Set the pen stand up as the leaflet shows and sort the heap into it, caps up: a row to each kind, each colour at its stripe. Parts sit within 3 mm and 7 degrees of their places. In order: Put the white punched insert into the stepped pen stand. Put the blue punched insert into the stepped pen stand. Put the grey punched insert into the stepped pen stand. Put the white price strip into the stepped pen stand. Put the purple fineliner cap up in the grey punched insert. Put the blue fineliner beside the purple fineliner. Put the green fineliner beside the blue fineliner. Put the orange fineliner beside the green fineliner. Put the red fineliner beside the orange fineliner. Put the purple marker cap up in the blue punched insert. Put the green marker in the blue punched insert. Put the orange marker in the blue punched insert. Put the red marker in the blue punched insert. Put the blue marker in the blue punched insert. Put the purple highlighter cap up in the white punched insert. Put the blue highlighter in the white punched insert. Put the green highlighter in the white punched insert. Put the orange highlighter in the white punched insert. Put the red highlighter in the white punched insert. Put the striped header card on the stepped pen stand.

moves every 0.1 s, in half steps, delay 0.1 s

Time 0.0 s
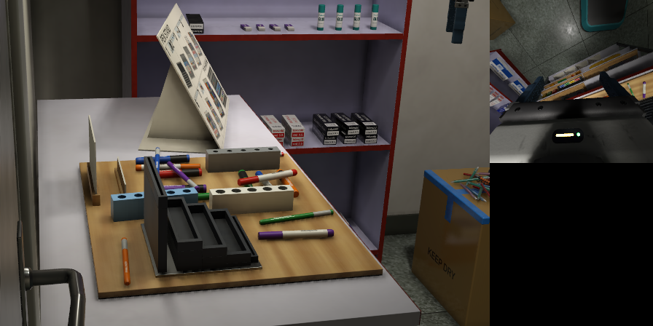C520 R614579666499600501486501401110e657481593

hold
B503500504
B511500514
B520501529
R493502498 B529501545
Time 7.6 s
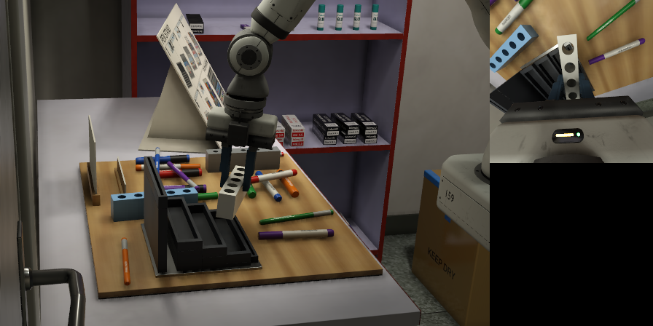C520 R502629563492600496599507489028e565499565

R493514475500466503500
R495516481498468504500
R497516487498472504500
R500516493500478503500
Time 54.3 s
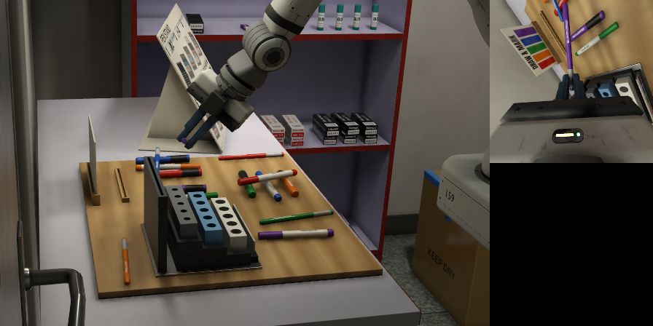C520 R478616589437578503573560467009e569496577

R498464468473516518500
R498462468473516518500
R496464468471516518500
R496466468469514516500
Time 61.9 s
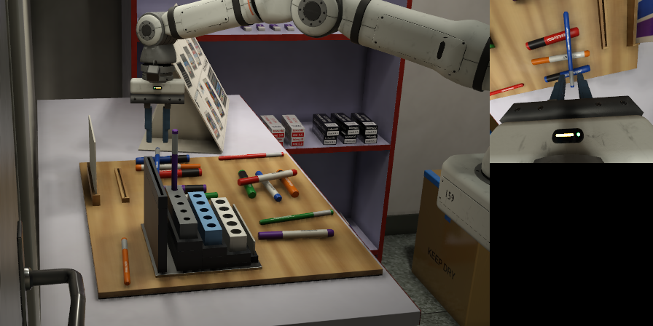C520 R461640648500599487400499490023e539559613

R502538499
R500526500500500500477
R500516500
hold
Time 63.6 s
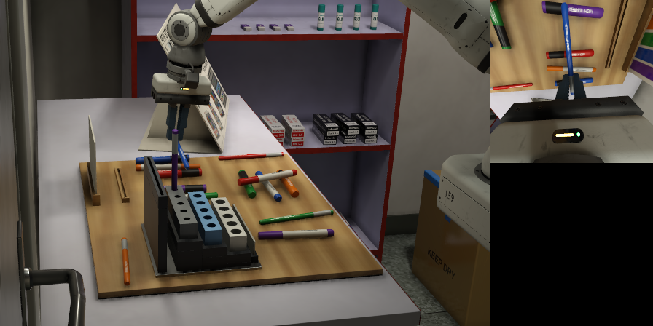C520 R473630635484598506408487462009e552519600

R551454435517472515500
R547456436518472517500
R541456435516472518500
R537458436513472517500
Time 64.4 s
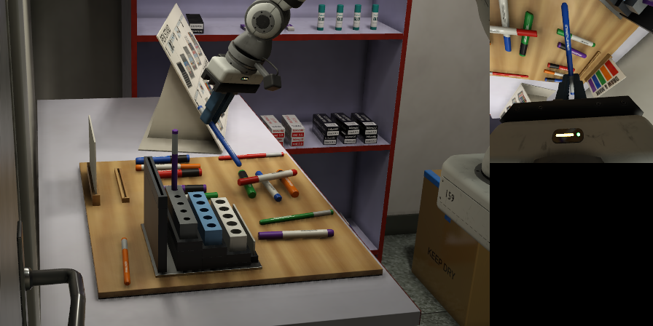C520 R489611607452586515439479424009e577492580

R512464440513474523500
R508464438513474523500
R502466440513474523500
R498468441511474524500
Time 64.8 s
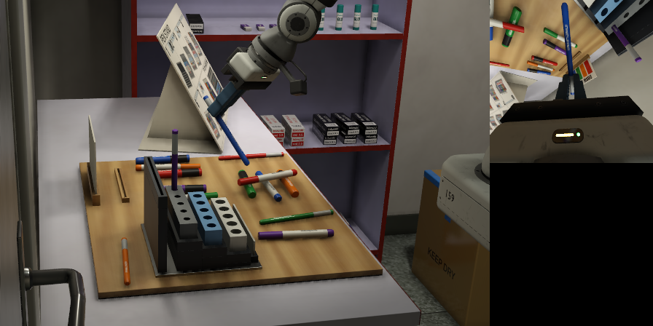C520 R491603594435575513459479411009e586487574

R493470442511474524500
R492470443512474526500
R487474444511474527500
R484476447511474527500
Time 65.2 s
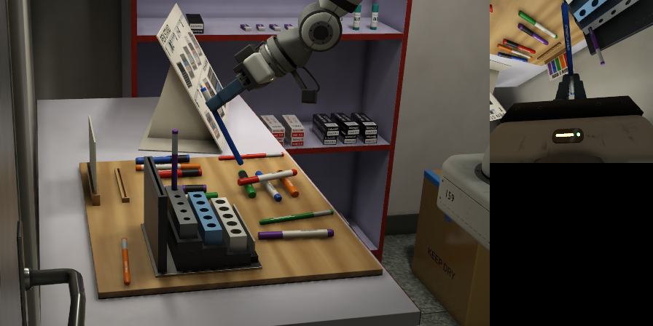C520 R489597581420560505481482404009e589485571

R480478447511476527500
R478480449509476528500
R477486450509476528500
R475490454509478528500
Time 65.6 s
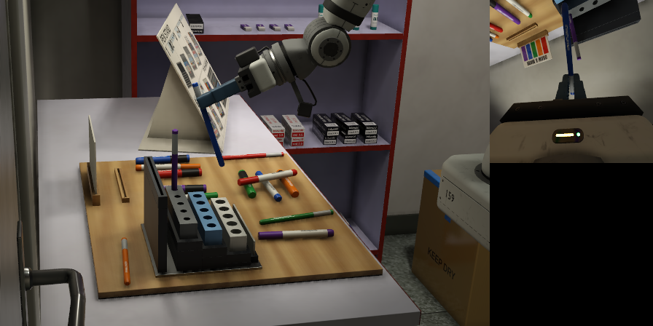C520 R485592570410542493502488401009e584487570

R475496458509480531500
R477502460507480532500
R479512466508482529500
R483522475505484526500
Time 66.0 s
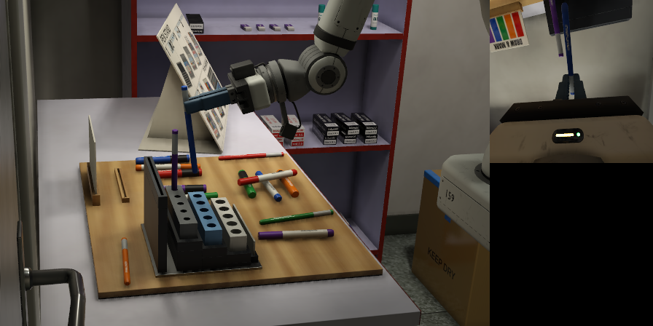C520 R480593561404522482518497402009e571494570

R489530483502488519500
R495534491501494512500
R499522496501498504500
hold
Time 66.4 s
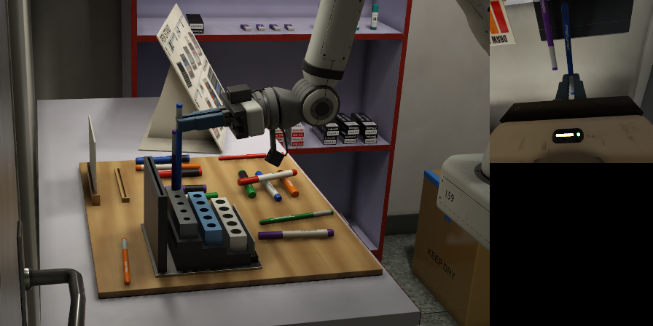C520 R478599559404513476524500403009e560503571

hold
hold
R500506500
R497512500
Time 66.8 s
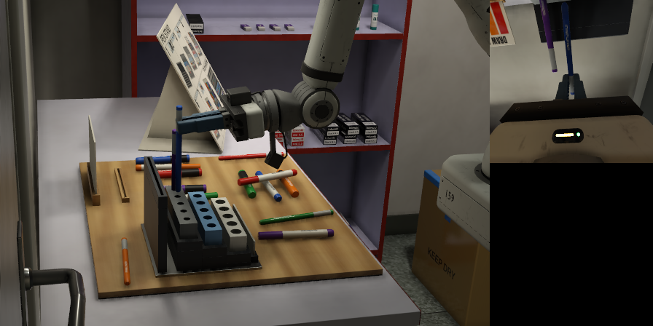C520 R478600559404513476524500403009e560503571

R497518500
R500524500
R502534499
R500542500
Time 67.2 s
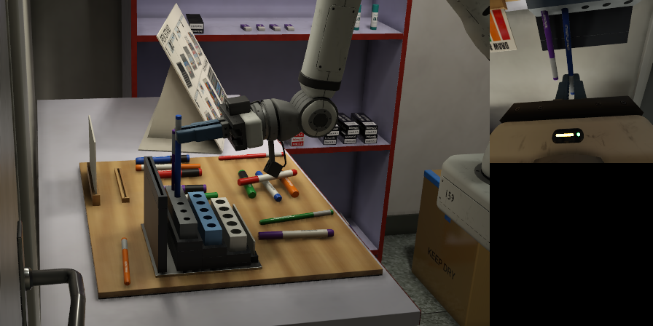C520 R478605558404513476524500403009e555507571

R500540500
R501530502500500500510
R501516502500500500506
hold
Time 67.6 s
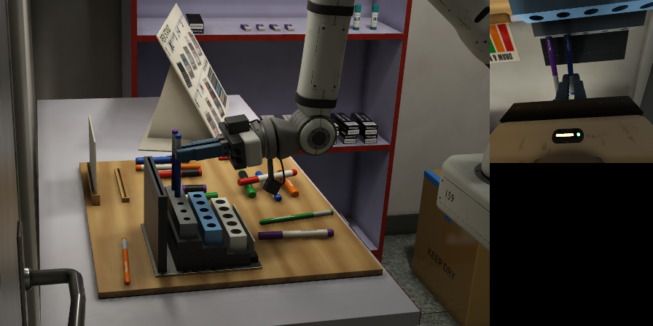C520 R478612559404513476524500403009e550513572

hold
hold
hold
hold
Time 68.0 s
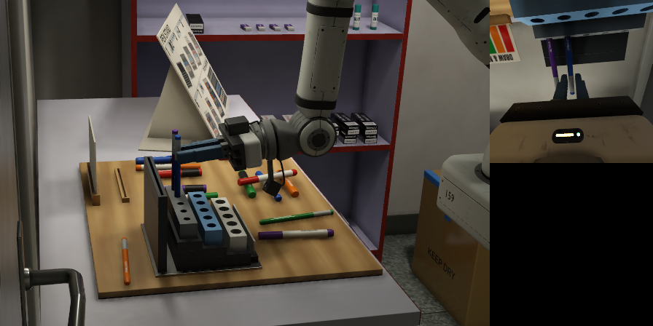C520 R478612559404513476524500403015e550513572

hold
R516496505499502498500
R533492510499506496500
R537494515497514487500
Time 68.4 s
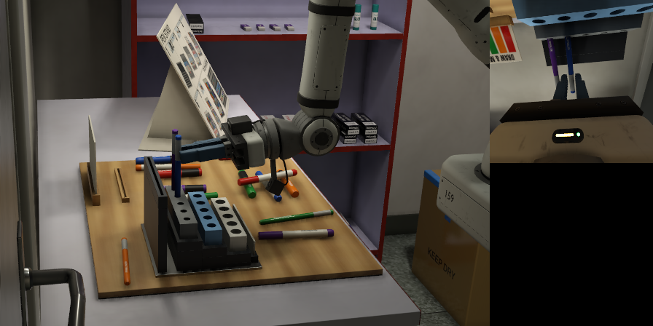C520 R480611559404514478523500403015e550512572

R531502514496522478508
R528506516494528476500
R529508518492528476500
R531510521490528477500
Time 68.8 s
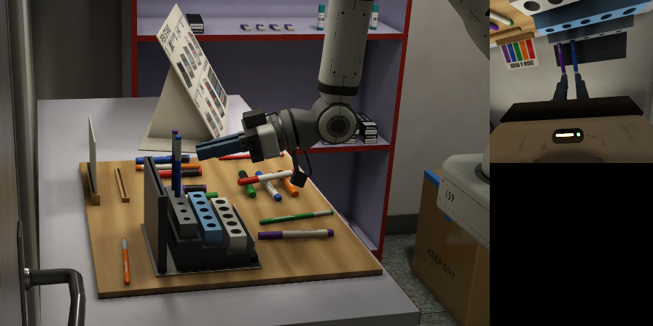C520 R488612563405530495503492400015e559503566

R533510520489530479500
R533510520487530480500
R534510522485528481500
R536512523487528483500
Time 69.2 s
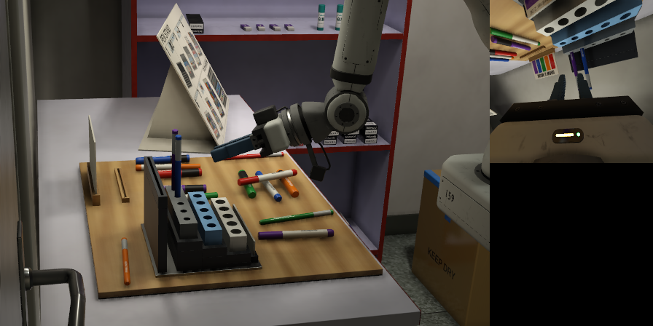C520 R495614568411544511479483404023e566498562

R534514522487530483500
R535514519485530484500
R536514520483530485500
R534514522482530486500
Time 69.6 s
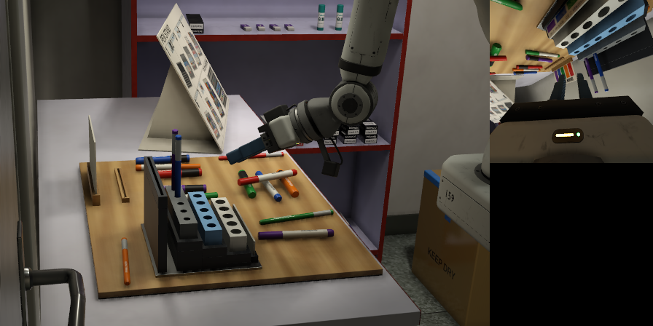C520 R503618572421556524456476413023e571494561

R535516519482530486500
R533514517482528486500
R532514518480528487500
R532514518481530489500
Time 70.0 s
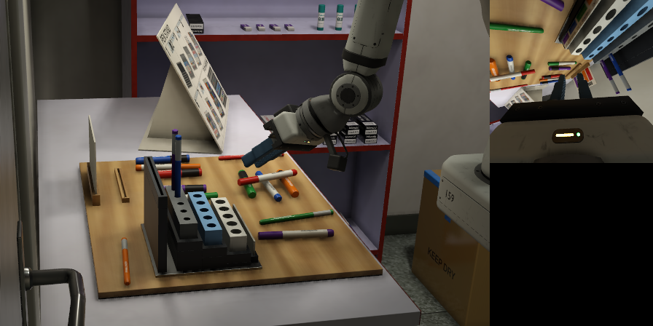C520 R510621577433568531436470429023e575492561

R531514517483532491500
R529514515481530492500
R529516515478530491500
R529516515478530491500
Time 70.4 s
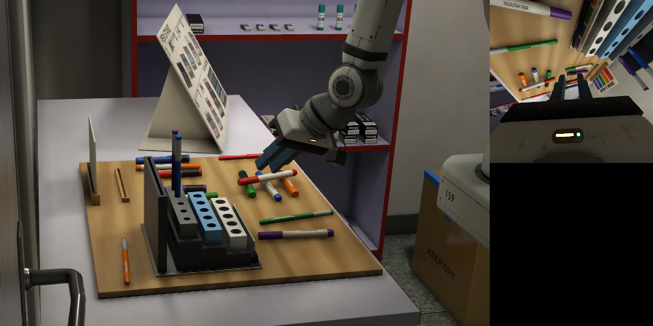C520 R516624580444576534422466448023e576491562

R528514514481530492500
R527514512481530492500
R524514512481530495500
R524514512479530496500
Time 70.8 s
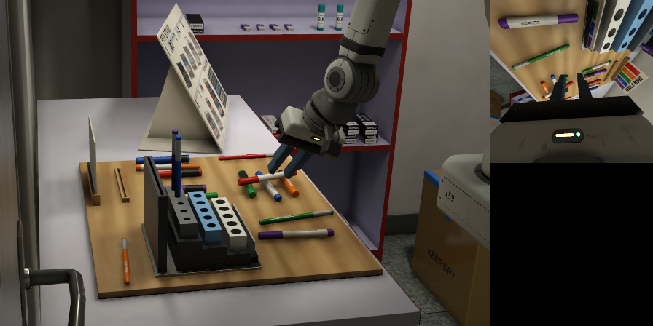C520 R523628583457584533410464476023e578490564

R523514510479530496500
R523512510479530496500
R522512509481530495500
R519512508479532496500
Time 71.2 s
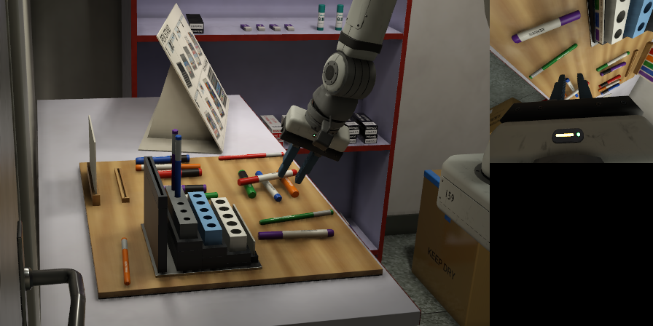C520 R528631585467590528406465503023e578490568

R519514508480532497500
R519514508480530497500
R518512507480530497500
R516512505480530497500
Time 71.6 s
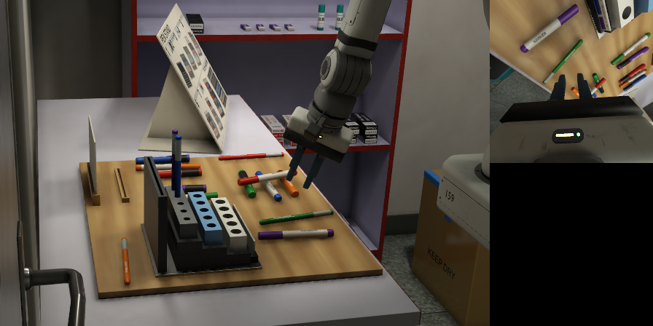C520 R532633586475595520410469530023e578491571

R515512503480530500500
R514512505480532500500
R514512505482532499500
R512512503482530499500
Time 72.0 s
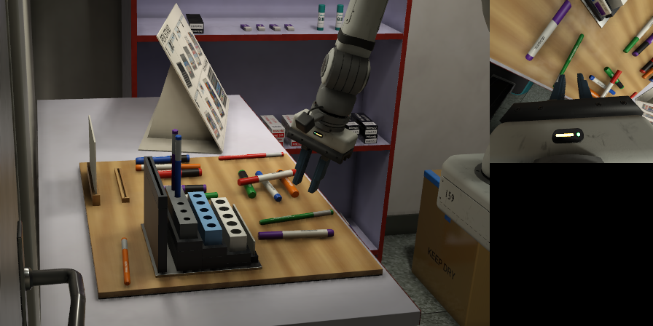C520 R535636587478597511420476555023e577491575

R511512501480530500500
R510512503480532500500
R508510504480532500500
R507510502481530502500
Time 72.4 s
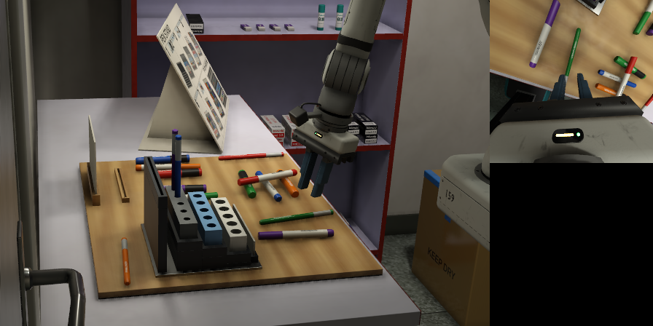C520 R537639588480598503433484573023e576492579

R507510500481530502500
R506512501483530501500
R503512500486526501500
R503510500488520501500
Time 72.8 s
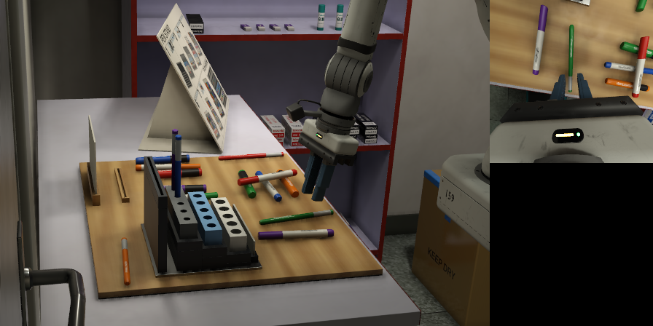C520 R538641588478597494452495588023e574494583

R503510500490514500500
hold
hold
hold
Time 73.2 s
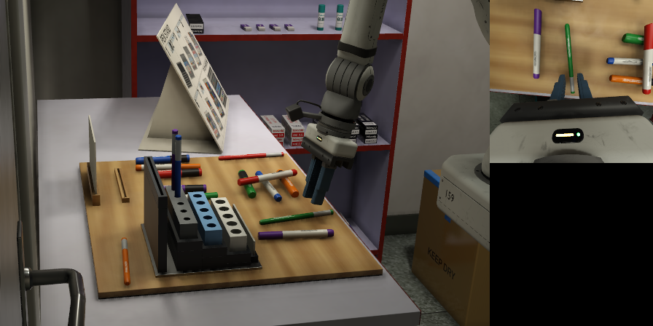C520 R538643588477597490460500592023e573496586

hold
hold
R500518497
R502536499
R500538500
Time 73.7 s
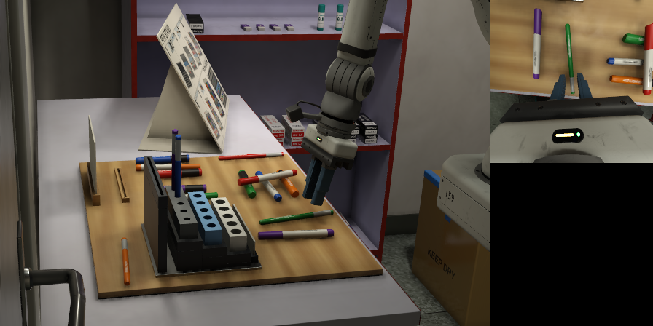C520 R538645588477597490459500591023e569499587

R500528500500502500477
R500516500
hold
hold
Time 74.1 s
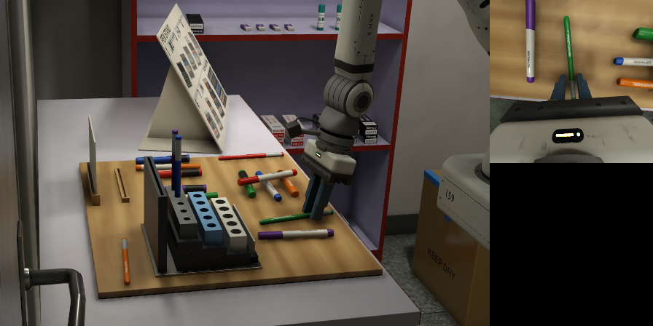C520 R538651588478597491460500592012e565502589

hold
hold
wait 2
R500482500504494502500
R499464498507486502500
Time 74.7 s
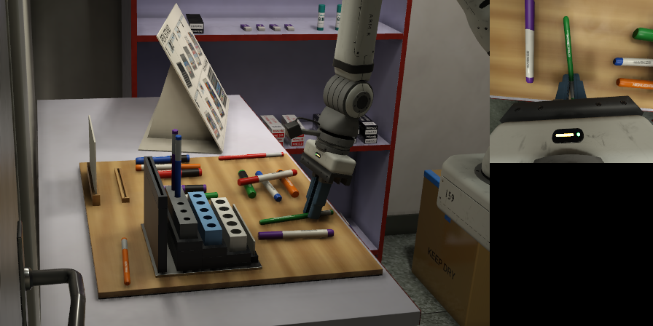C520 R538650588477597491460499591009e566501588

R496456498511478504500
R493458498515472503500
R490464497518468501500
R489468496518466501500
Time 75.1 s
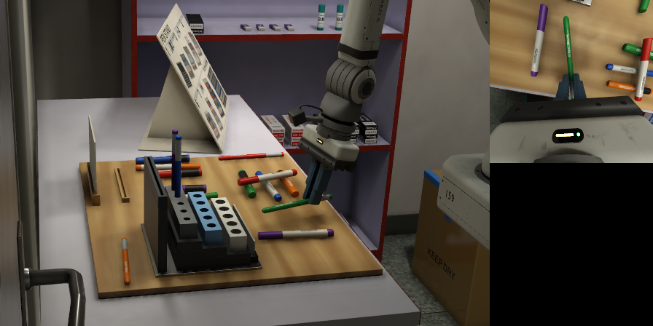C520 R537641588476597496444490582009e574494582

R488470494518466501500
R488470494518468501500
R486470495518468501500
R485472494518468501500
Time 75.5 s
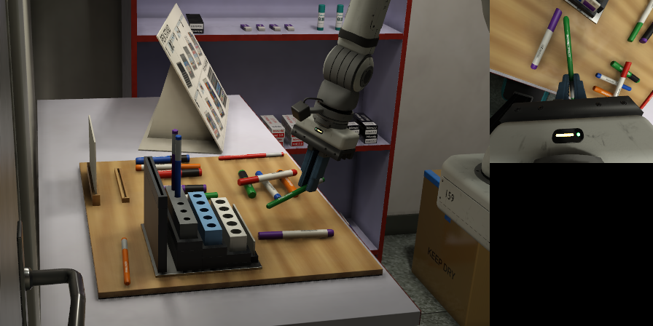C520 R535635587476597503427480566009e579491578

R484472492520468503500
R481472492520470503500
R481472492519470505500
R480474490519470505500
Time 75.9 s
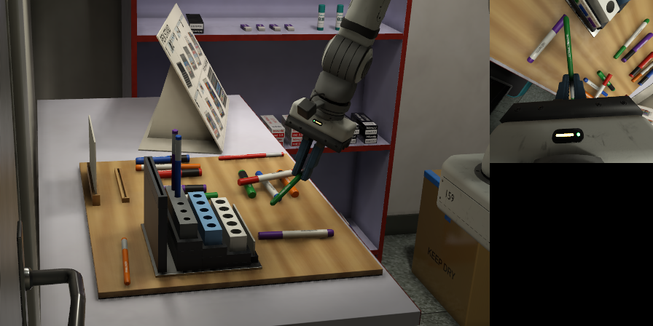C520 R531628585472595512414469540009e585487572

R480474490521470504500
R479472489521470504500
R476472488522470506500
R476474488522470506500
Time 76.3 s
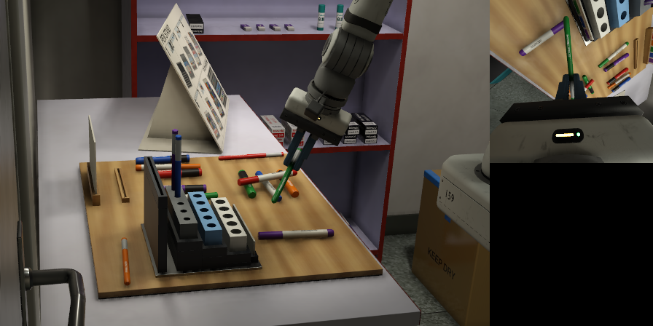C520 R526622582465592520408462513009e588485568

R475474487522470506500
R473472485520470507500
R473472485520470507500
R471474485522470509500
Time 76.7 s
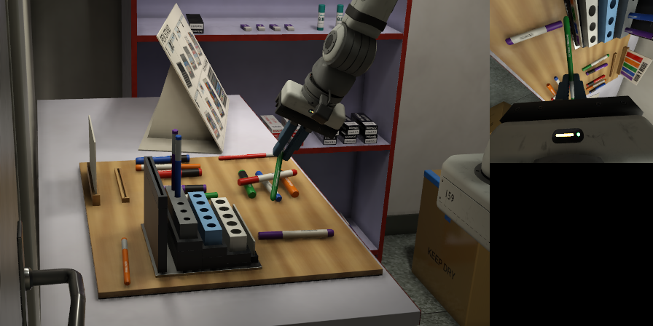C520 R520616579456586526410458486009e591484565

R469476483522472509500
R469474483522472509500
R469474483523472510500
R468474482523472510500
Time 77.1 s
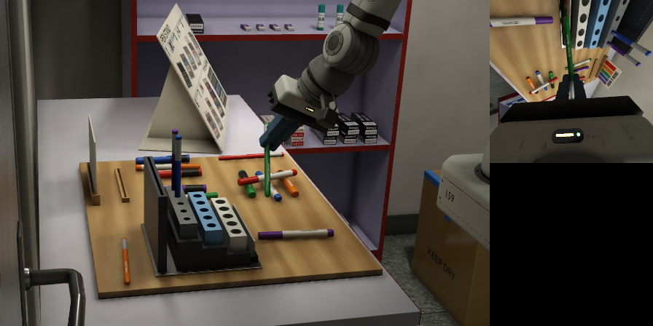C520 R514611576444578529419457460009e591484563

R467476480523472510500
R466476478523472510500
R466478478521472511500
R466478478521472511500
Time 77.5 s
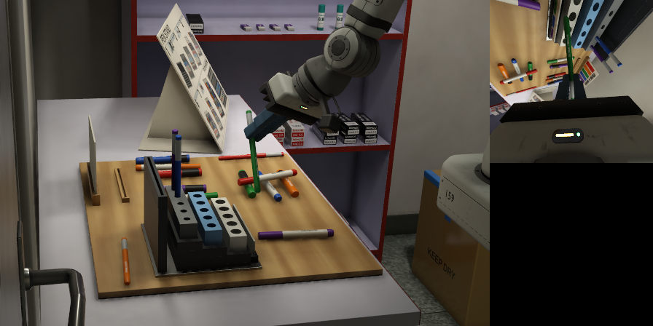C520 R506606571433568529433461436009e590485561

R466478478523472513500
R464480477523472513500
R464482477521472514500
R464482477521472514500
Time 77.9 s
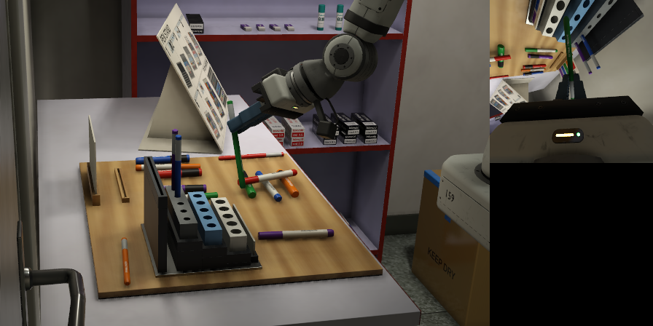C520 R498601566421557524452468418009e587486559

R466484476521472514500
R466486476519472515500
R466488476519472515500
R468490474518472517500
